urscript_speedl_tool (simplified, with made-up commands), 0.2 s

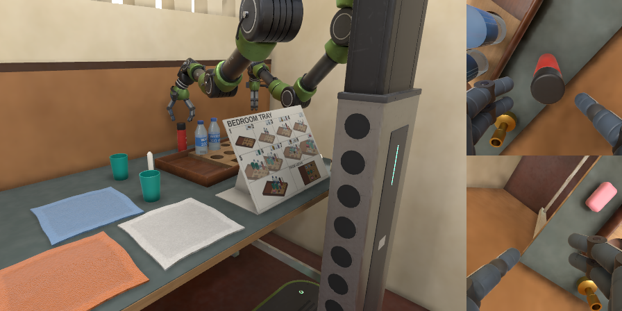R 114 263 1680, 0 100 0, -5 0 -100, 51, tips 0 -35 145, 12 34 147, -12 34 147. L -246 277 1427, 2 100 0, -98 2 21, 65, tips 0 42 145, 12 -40 147, -12 -41 146. Base. Camera 448, 0 31 95, 100 0 0

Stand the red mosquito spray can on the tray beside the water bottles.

right: speedl(in_tool([0.000, 0.000, 0.000, 0.00, 0.00, 0.00]), a=5)
right: rq_move(151)
right: set_thumb([0.000, 0.000, 0.000])
right: set_index([0.000, 0.000, 0.000])
right: set_middle([0.000, 0.000, 0.000])
left: speedl(in_tool([0.000, 0.000, 0.000, 0.00, 0.00, 0.00]), a=5)
left: rq_move(122)
left: set_thumb([0.000, 0.000, 0.000])
left: set_index([0.000, 0.000, 0.000])
left: set_middle([0.000, 0.000, 0.000])
set_base([0.000, 0.000, 0.00])
